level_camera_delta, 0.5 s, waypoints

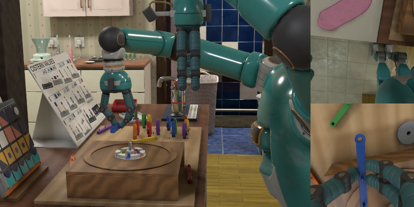R -109 338 1368, 5 100 0, 97 -5 -24, 6, tips 0 -12 145, 12 11 146, -12 11 146. L 60 142 925, 0 100 0, 5 0 100, 126, tips 0 75 145, 12 -74 147, -12 -74 147. Base. Camera 466, 0 20 98, 100 2 0

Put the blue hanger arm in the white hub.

R524483315499489500494t500512494i500489496m500489496 L500500500
